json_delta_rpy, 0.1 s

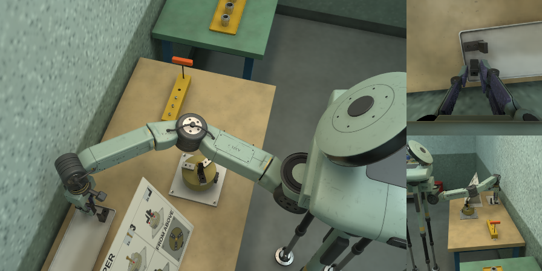R 843 185 55, 0 0 -100, 8 100 0, 26. Base. Camera 349 616 1351, 14 -52 -84, -96 -29 1

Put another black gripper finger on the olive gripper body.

{"arm": {"grip": 0.06}}
